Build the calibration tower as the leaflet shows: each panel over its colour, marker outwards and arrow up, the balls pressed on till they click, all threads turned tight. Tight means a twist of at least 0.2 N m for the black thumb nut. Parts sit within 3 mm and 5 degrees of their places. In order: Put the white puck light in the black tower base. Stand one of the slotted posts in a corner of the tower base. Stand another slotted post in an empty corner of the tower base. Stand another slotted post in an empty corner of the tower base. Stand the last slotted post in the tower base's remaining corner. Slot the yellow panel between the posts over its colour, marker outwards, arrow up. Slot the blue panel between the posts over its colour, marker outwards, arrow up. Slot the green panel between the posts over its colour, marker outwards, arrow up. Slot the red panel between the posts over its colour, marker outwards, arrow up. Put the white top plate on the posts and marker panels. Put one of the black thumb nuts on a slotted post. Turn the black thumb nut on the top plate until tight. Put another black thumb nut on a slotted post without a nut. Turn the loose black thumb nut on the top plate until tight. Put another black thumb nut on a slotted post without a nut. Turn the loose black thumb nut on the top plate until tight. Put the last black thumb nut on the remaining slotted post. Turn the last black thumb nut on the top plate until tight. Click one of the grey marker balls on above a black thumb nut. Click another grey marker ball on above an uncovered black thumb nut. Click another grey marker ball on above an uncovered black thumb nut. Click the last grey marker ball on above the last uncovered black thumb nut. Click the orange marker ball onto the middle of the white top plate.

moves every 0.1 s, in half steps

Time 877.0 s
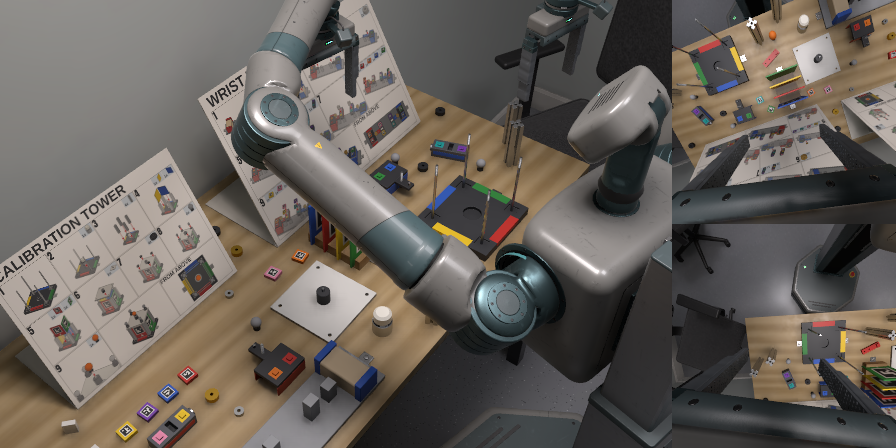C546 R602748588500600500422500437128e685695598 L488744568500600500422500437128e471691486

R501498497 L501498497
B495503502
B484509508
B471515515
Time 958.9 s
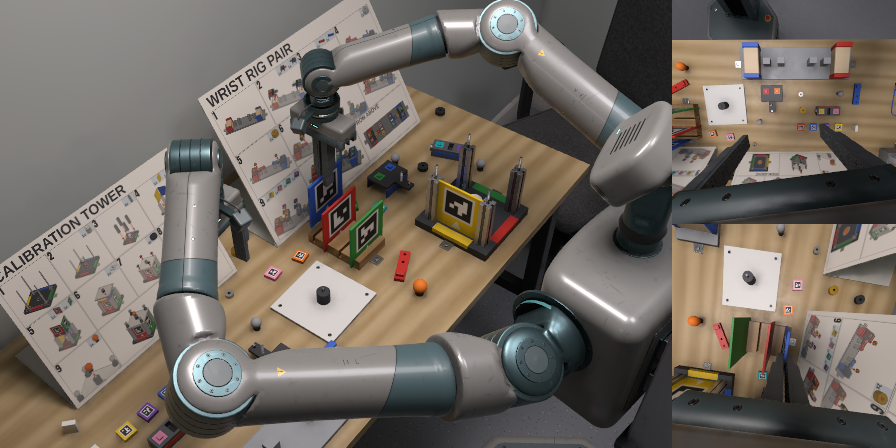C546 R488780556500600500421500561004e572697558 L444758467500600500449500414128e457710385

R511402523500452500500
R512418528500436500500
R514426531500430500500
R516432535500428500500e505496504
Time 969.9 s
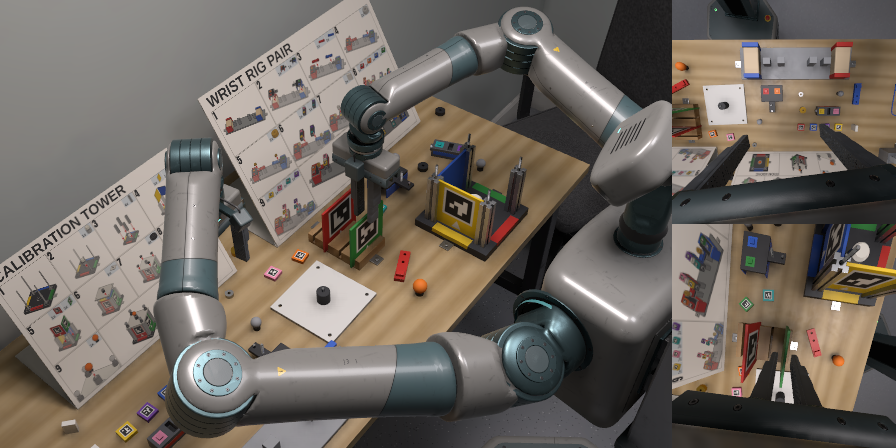C546 R508791538501600500577500437024e584713576 L444758467500600500449500414128e457710385

R503532498
R503518501
R503508501
hold
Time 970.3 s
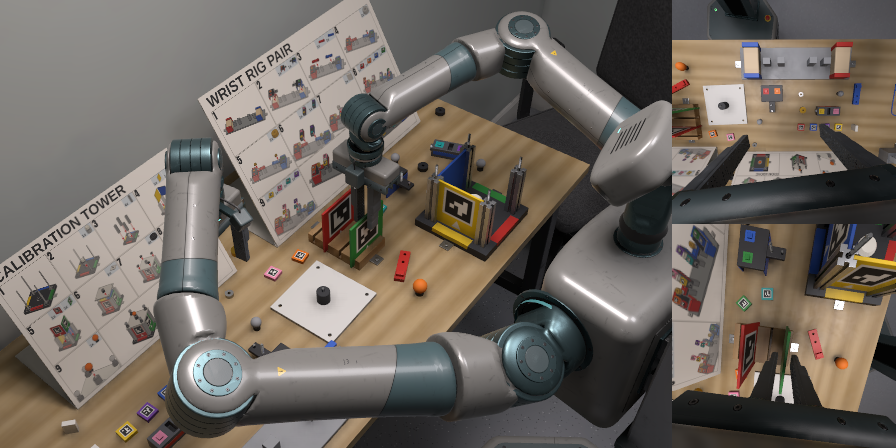C546 R508795538501600500577500437024e584716576 L444758467500600500449500414128e457710385

hold
hold
R503498501501500502477
hold
hold
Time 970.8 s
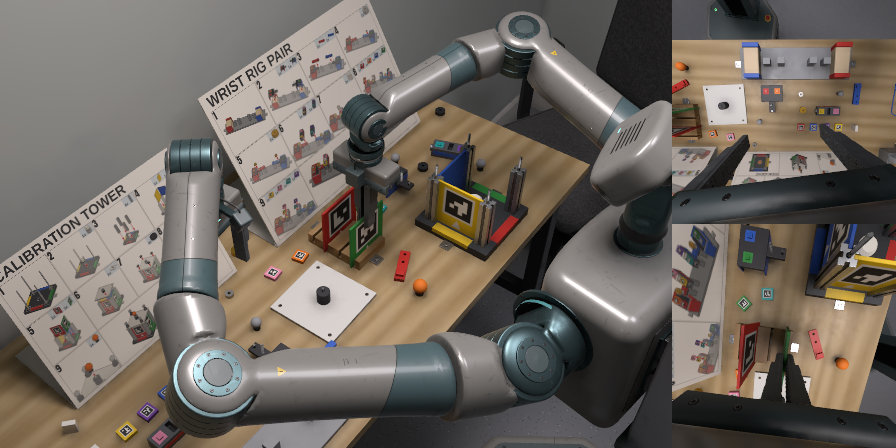C546 R508795538500600501577500437007e584716576 L444758467500600500449500414128e457710385

hold
R502498499
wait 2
R503472501
R504442500500498500500
R509406504500496500500e512450493
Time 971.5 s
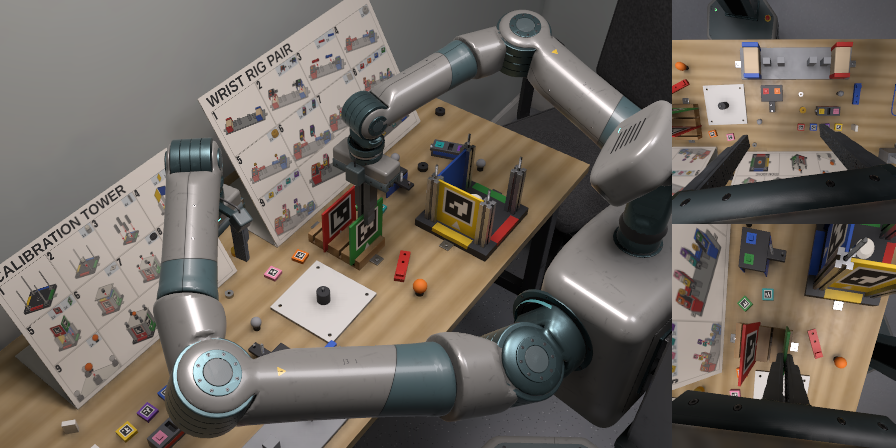C546 R508793538500600501578500437004e584714576 L444758467500600500449500414128e457710385

R519384509500488500500e526438496
R538376517500472500500
R555376526500452500500
R572384536500440500500
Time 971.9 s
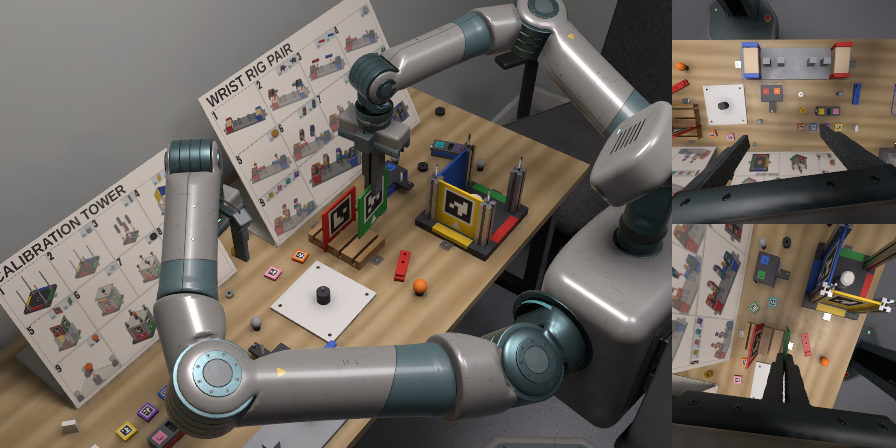C546 R513772540500600501586501449004e591704577 L444758467500600500449500414128e457710385

R583392542500434500500
R590402547500434500500e583470530
R596408548499432498500e584474529
R599416551501432497500e589480529
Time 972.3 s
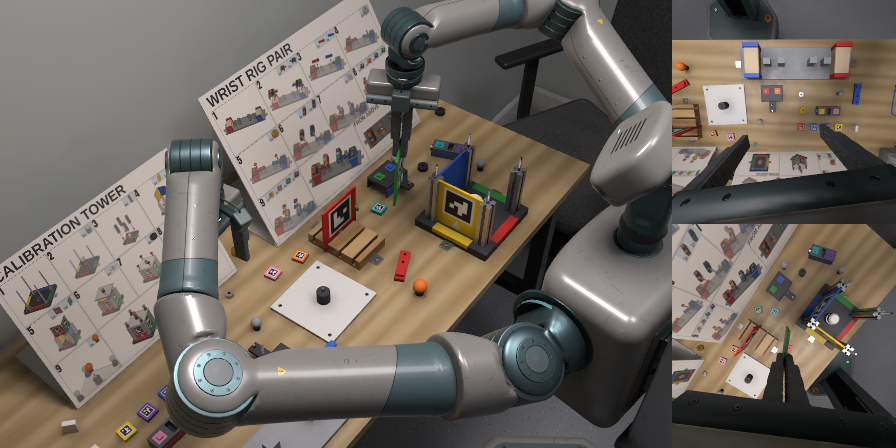C546 R527755548499600500599501485004e605698582 L444758467500600500449500414128e457710385

R606422554502432499500
R612434557502434499500e600496532
R616446559502434499500e612488525
R621462564501434497500e617492522
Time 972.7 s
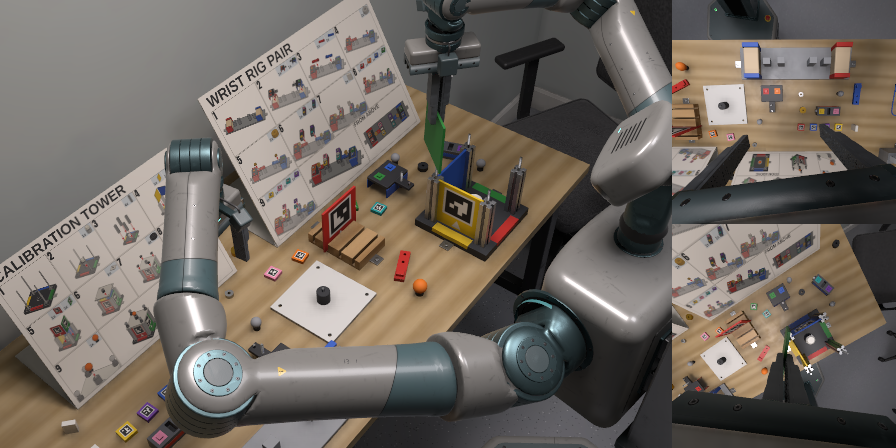C546 R542744556499600501598501519004e623696587 L444758467500600500449500414128e457710385

R624476564501432497500e627492516
R625490563499432498500e627512518
R623504563500434500500e624526518
R610520556500438500500e614528512
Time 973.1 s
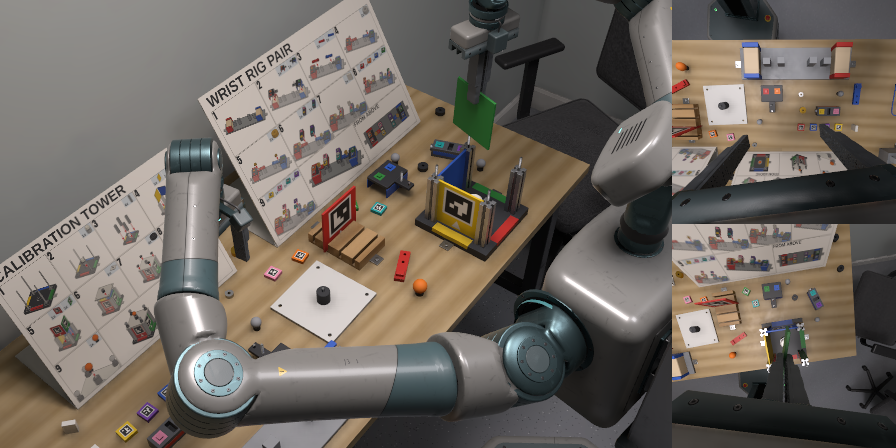C546 R565741568499600501580501560004e645697590 L444758467500600500449500414128e457710385

R593530548502446499500e596528506
R562538531501464497500e563526505
R531540514
R511534503
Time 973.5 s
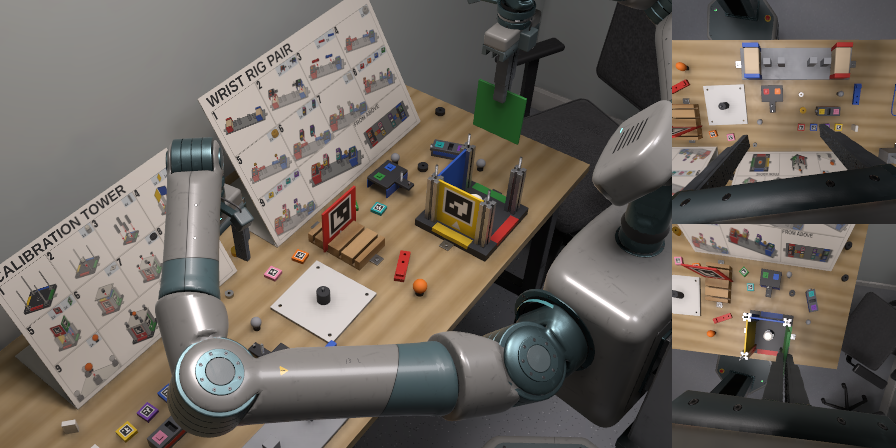C546 R577746575499600501564500577004e658701591 L445758467500600500449500414128e457710385

R503526501500498500500
R502516499
R502510499
hold
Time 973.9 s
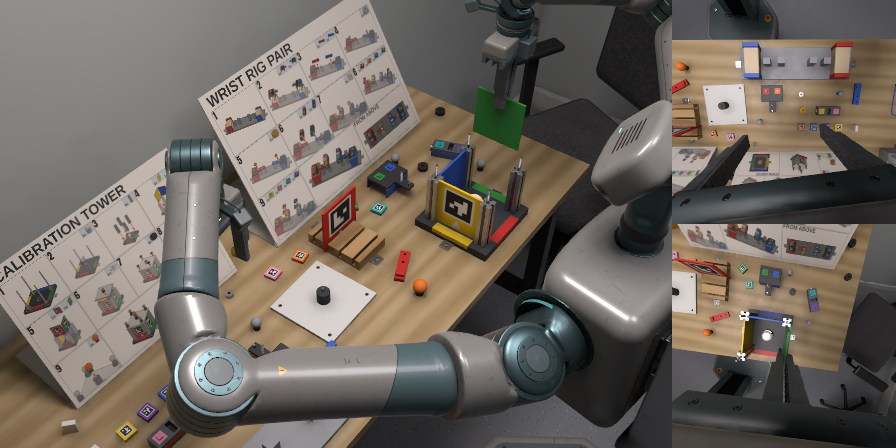C546 R577751575499600501563500578004e659703592 L445758467500600500449500414128e457710385

hold
hold
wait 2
R503520498
R503542498
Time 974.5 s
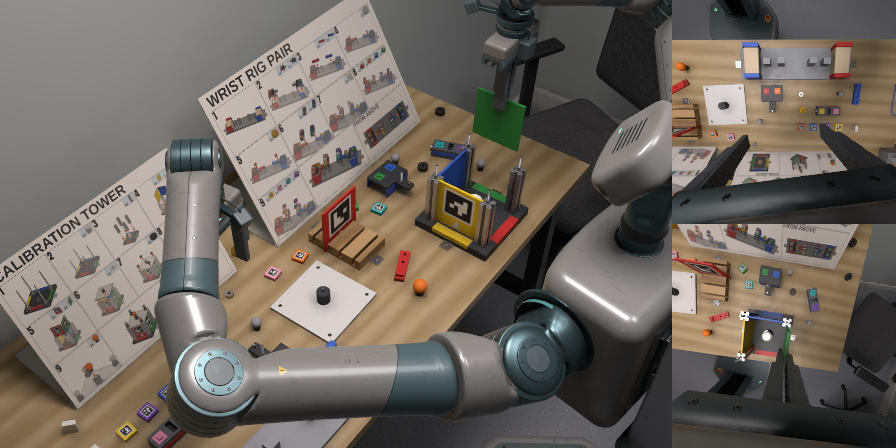C546 R577751575499600501563500578004e659704592 L445758467500600500449500414128e457710385

R503552498
R503546501
R503532501
R502522499
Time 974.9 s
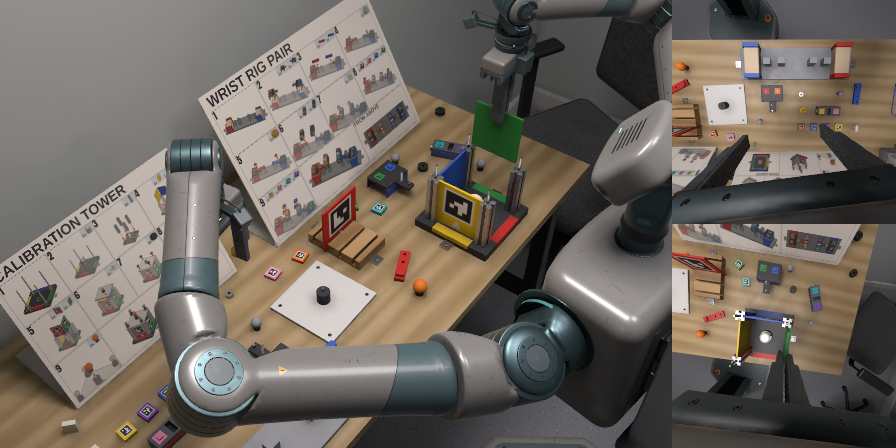C546 R577760575499600501563500578004e659708594 L445758467500600500449500414128e457710385

R503516498e501506502
R503514498e500502500
R502514499
R502514499
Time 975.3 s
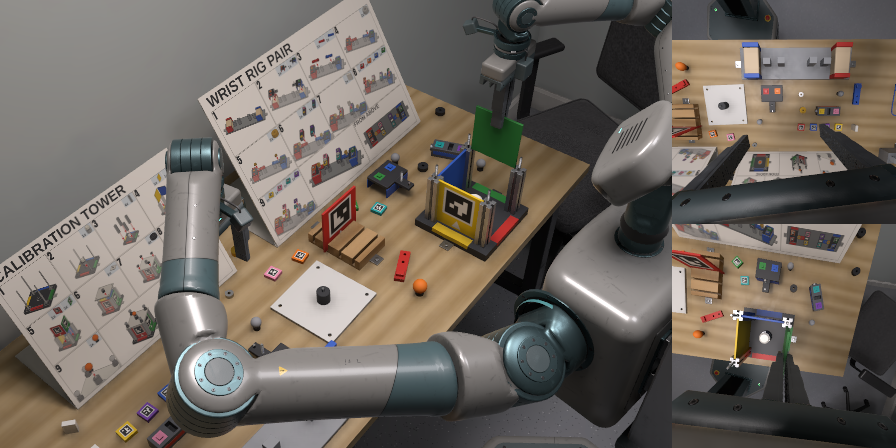C546 R578763575499600501563500578004e660709594 L445758467500600500449500414128e457710385

hold
hold
hold
hold
R502522499
